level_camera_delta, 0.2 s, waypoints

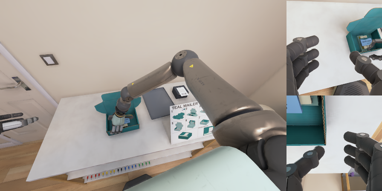R -190 659 319, -37 92 -15, 35 -1 -94, 31, tips 0 -25 145, 23 24 146, 0 24 147, -23 24 146. L -475 383 218, 13 68 72, 99 -16 -3, 50, tips 0 35 145, 23 -33 147, 0 -33 147, -23 -33 147. Base. Head -20 47. Camera 1599, 0 73 68, 100 0 0

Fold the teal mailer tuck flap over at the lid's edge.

R501500500500500500501t500500500i500501500m500501500r500501500 L501499500500500500499t500499501i500500500m500500500r500500500 B510523463
